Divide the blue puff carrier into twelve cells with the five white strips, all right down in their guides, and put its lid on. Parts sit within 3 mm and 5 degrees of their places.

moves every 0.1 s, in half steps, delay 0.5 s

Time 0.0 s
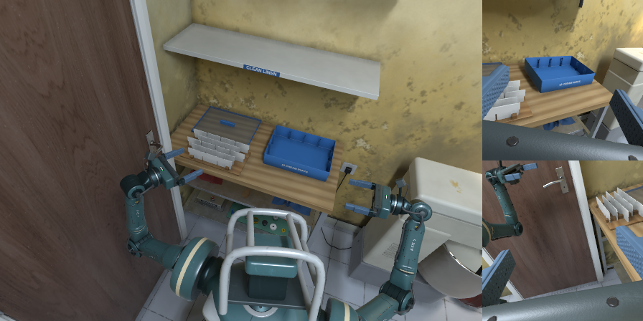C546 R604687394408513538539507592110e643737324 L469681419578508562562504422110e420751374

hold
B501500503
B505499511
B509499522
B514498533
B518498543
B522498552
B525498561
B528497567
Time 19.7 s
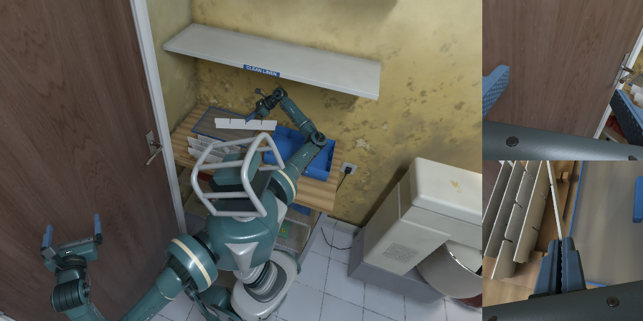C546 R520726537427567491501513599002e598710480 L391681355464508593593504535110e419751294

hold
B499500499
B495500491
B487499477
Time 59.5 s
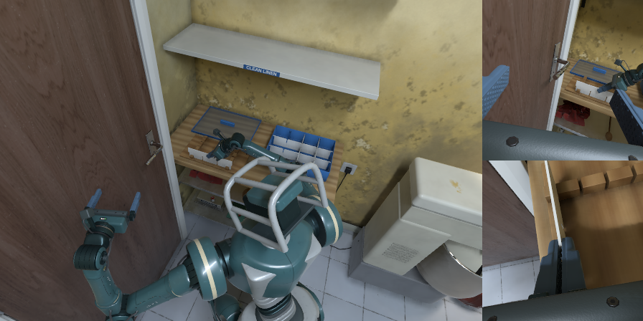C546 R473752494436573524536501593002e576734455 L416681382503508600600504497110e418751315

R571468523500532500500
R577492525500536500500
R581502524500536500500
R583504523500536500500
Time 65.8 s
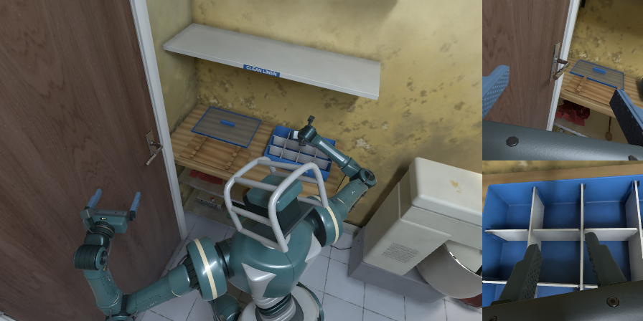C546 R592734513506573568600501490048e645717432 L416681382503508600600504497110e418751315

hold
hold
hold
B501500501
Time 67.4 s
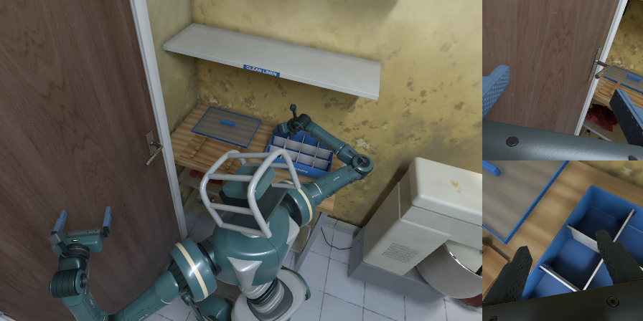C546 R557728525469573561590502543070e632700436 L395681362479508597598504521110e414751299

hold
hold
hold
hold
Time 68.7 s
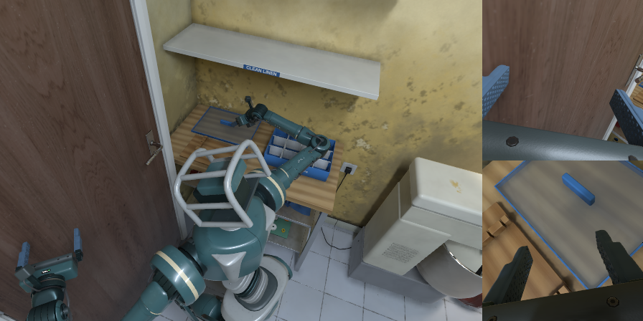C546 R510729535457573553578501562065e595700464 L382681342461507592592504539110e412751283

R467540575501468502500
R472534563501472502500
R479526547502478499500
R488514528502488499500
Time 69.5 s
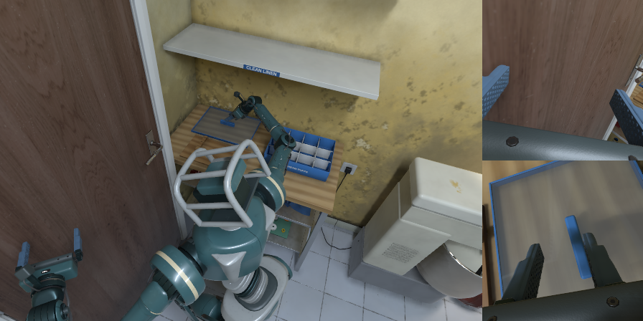C546 R495747567436572527541501591043e563720486 L382681343461508592592504539110e412751283

hold
R502500499
R503500501
hold
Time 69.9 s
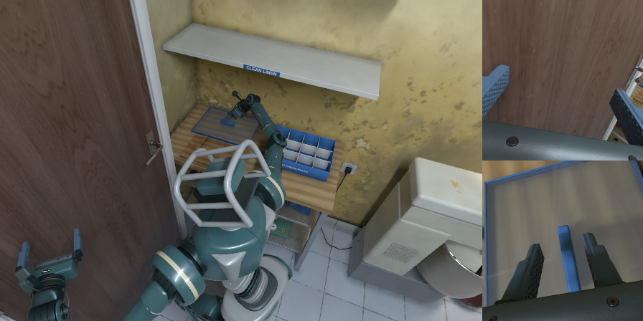C546 R493749571435572525536500593043e555721488 L382681342461508592592504539110e412751283

hold
R502520499
R502542499
R501550502
R500542500
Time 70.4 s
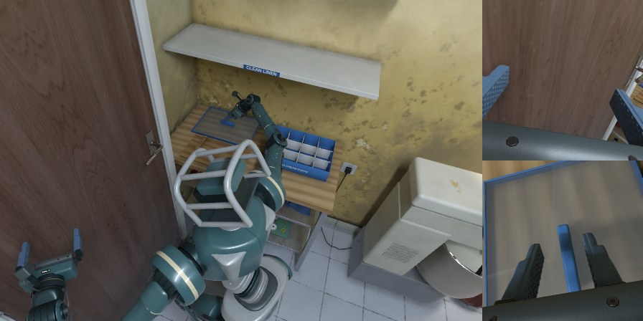C546 R494749571435572525536500593043e555721488 L382681342461508592592504539110e412751283

R500526500
hold
hold
R500498500500500500460
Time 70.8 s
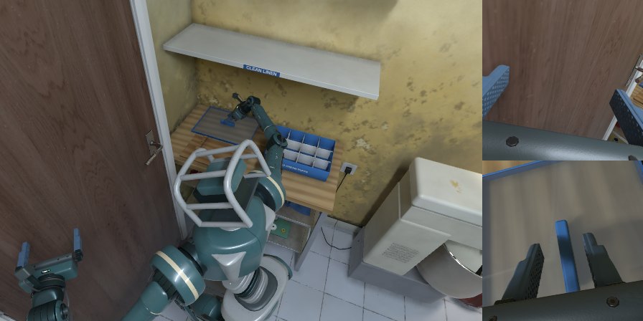C546 R494753571435572525536500593043e556723487 L382681342461508592592504539110e412751283

R500498500500500500460
R500500500500500500460
hold
hold
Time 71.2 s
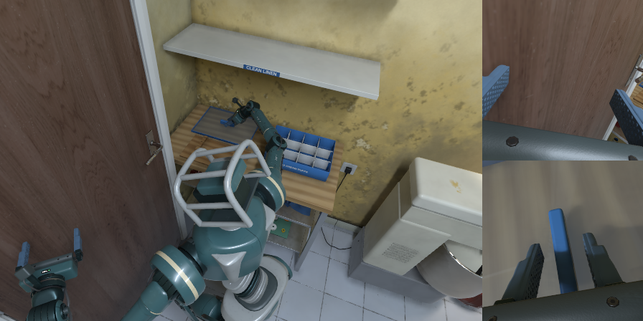C546 R494760571435572525536500593043e556725487 L382681342461508592592504539110e412751283

hold
hold
hold
R499474498
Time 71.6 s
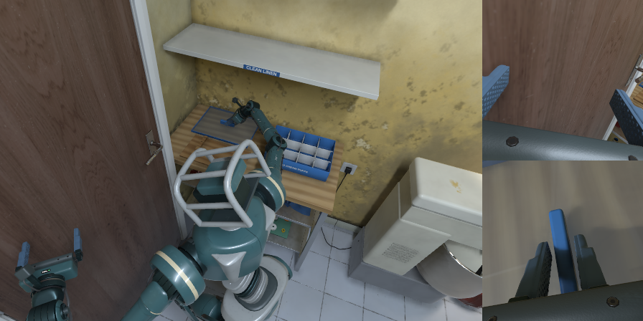C546 R494759571435572525536500593021e556725487 L382681342461508592592504539110e412751283

R498442497
R498410492
R500396488
R517400481
R535416473
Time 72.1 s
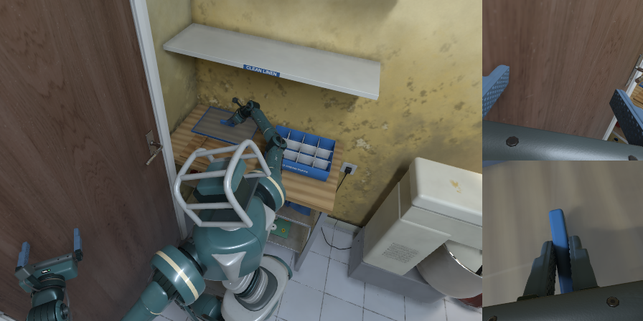C546 R494759571435572525536500593015e556725487 L382681342461508592592504539110e412751283

R561450462
R581484453
R593498448
R592500447500498500500
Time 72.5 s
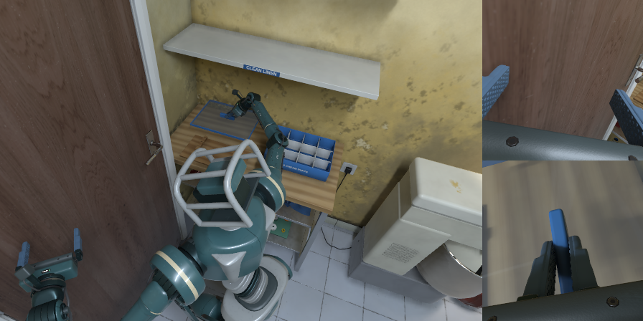C546 R494743569436573525536500593015e556719488 L382681343461508592592504539110e412751283

R592500447
R594500447e575444431
R594500447e564454428
R596500446
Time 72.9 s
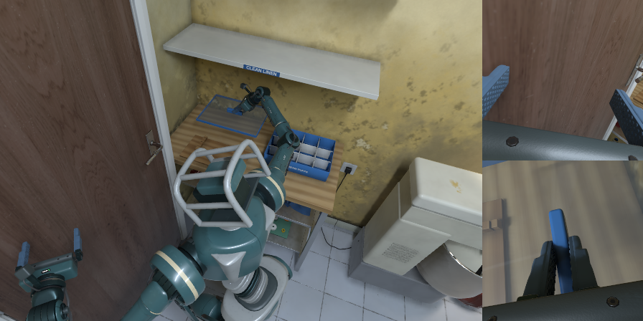C546 R507732561435572525536500593015e571715482 L382681343461508592592504539110e412751283

R594500447
R593500448
R593502448499498498500
R594500447
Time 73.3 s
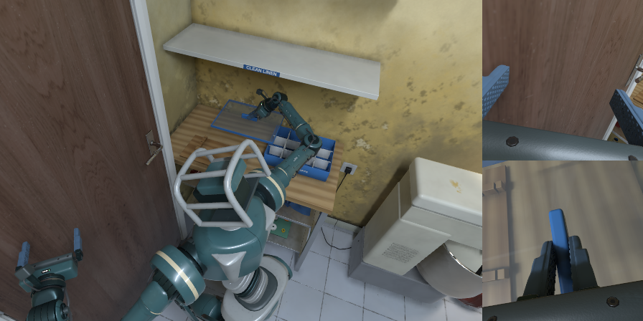C546 R527732550435572524535500594015e591704468 L382681343461508592592504539110e412751283

R593500448
R592500447
R593500446
R594500447
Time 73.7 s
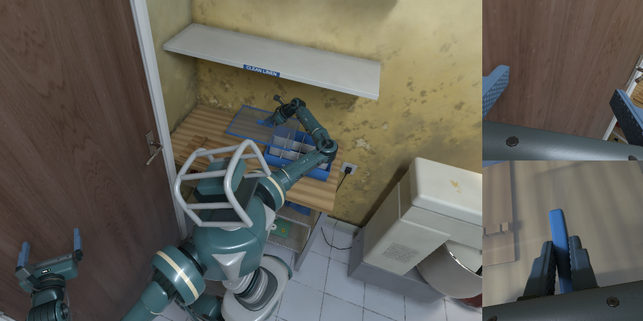C546 R548733539435572525535500594015e602696453 L382681343461508592592504539110e412751283

R591500449
R586504452
R560516465
R535528480
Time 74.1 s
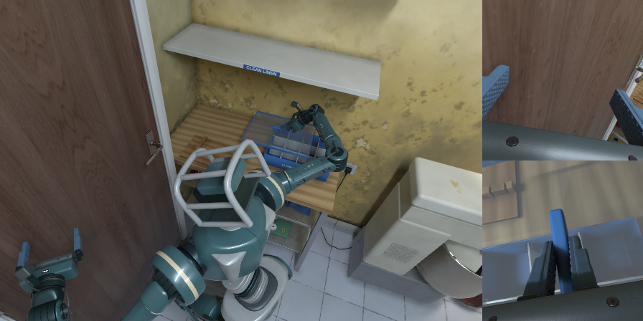C546 R568733528435573524534500594015e608695439 L382681343461508592592504539110e412751283

R514520492
hold
R500498500
hold
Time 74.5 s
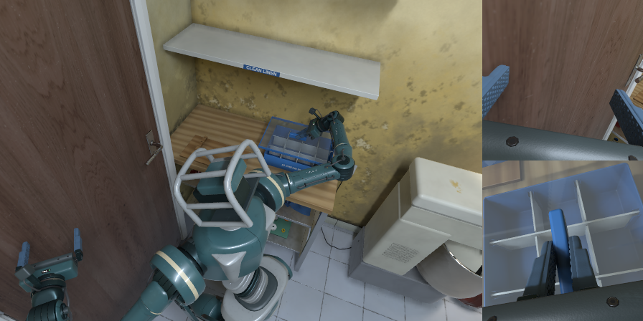C546 R588734517436573524535499594015e611696429 L382681343461508592592504539110e412751283

R500500500
R497506499
R497514499501500502500
R500518500
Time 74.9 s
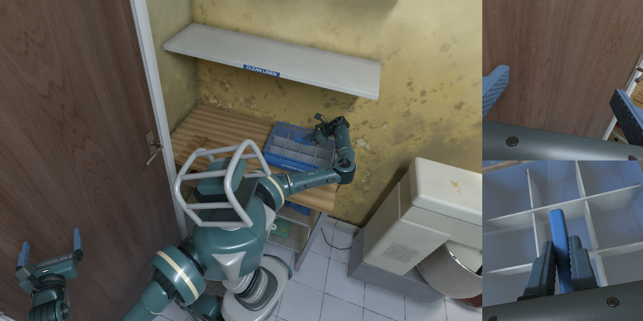C546 R593738514436573524535499594015e612697427 L382681343461508592592504539110e412751283

R500516500
R500516500
R500514500
hold
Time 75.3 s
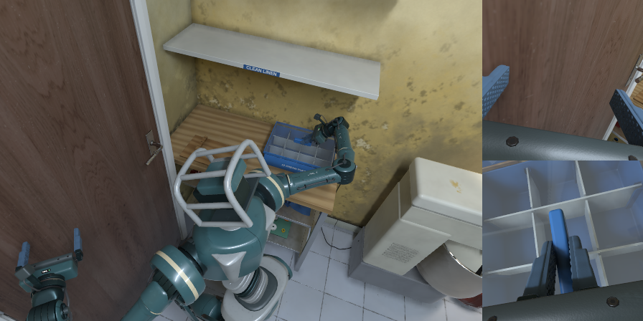C546 R593739514436573524535499594015e612697427 L382681343461508592592504539110e412751283

hold
hold
R500498500
hold
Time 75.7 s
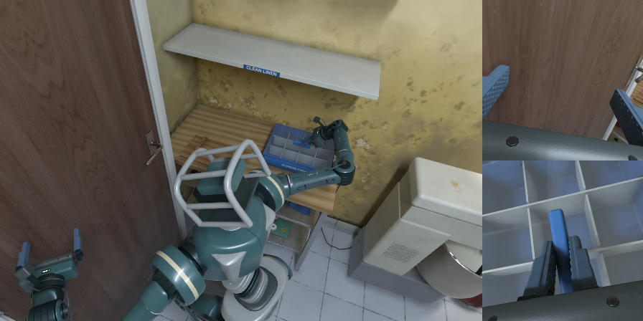C546 R593744514435572524535499594015e612699427 L382681343461508592592504539110e412751283

hold
hold
R500500500500500500516
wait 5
R500492500
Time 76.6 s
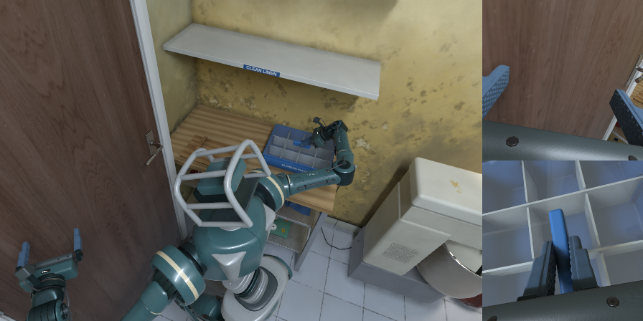C546 R593744514435572524535499594016e612700427 L382681342461508592592504539110e412751283

R502472499
R505450497500500500503
R515430494
R533424490500502500515
R561442481500504500500
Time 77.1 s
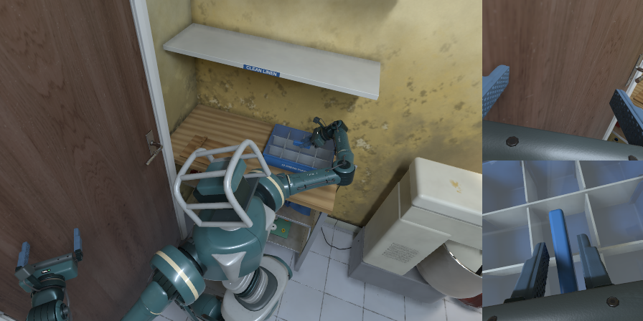C546 R593744514435572524535499594031e612700427 L382681342461508592592504539110e412751283

R579460473500506500520
R582470471498506501500
R579476473500504500511
R560484479500502500500
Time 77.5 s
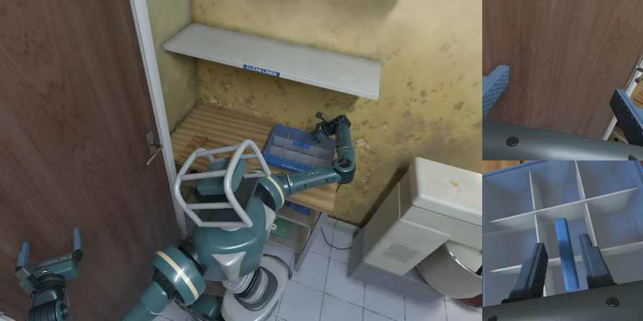C546 R595733513435572524535499594034e612696427 L382681342461508592592504539110e412751283

R539490487500502500500
R518496494
hold
hold
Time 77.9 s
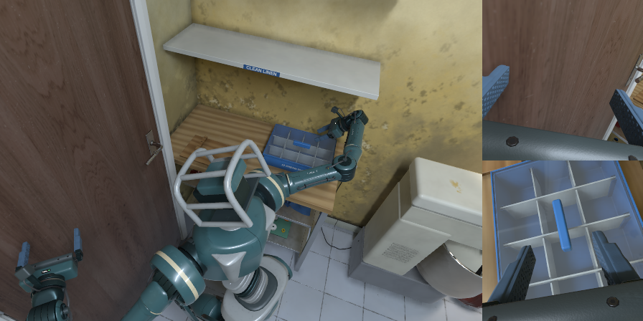C546 R610723508436572527538500592063e611693427 L382681342461508592592504539110e412751283

hold
hold
hold
hold
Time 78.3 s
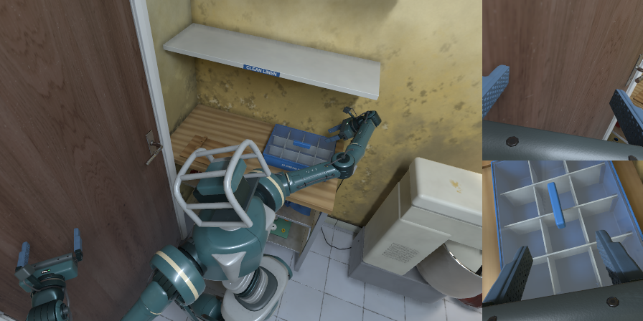C546 R620720505437572528540499592069e610693430 L382681342461508592592504539110e412751283

hold
hold
hold
hold
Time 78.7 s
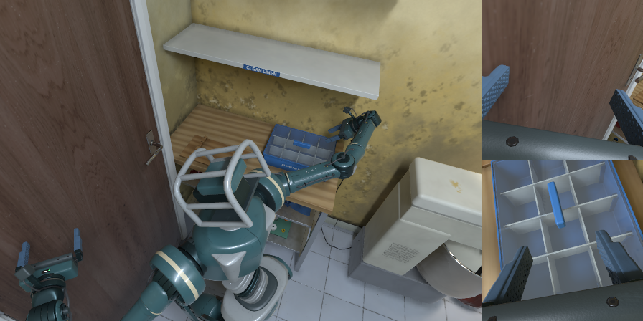C546 R620720505437572528540499592069e610693430 L382681342461508592592504539110e412751283

hold
hold
hold
hold
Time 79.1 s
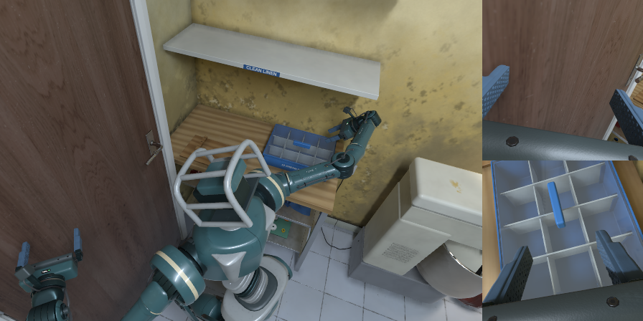C546 R620720505437572528540499592069e610693430 L382681342461508592592504539110e412751283

done
